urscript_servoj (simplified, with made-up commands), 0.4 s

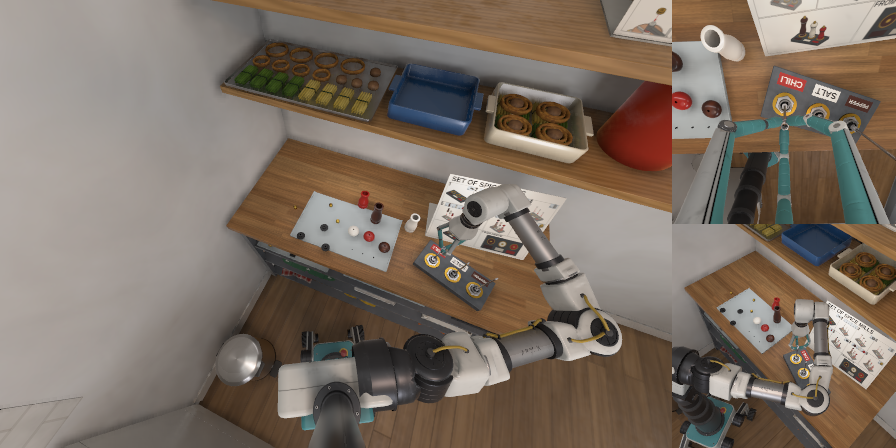R joints 66 89 -53 107 -88 101 -13, 391 -451 167, 0 0 -100, -86 -51 0, 8, tips 0 -9 199, 9 6 199, -9 6 199. Torso joints 362. Base. Camera 68 -18 1010, 48 -4 -87, -10 -100 -1
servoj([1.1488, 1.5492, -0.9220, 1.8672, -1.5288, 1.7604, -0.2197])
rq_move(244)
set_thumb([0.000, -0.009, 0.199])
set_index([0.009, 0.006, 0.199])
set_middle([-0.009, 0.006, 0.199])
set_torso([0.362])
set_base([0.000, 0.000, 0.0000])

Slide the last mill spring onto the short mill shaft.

servoj([1.0323, 1.5741, -1.0099, 1.8873, -1.5793, 1.5573, -0.2237])
rq_move(255)
set_thumb([0.000, -0.001, 0.196])
set_index([-0.001, -0.001, 0.195])
set_middle([0.000, 0.001, 0.195])
set_base([0.000, 0.000, -0.0003])
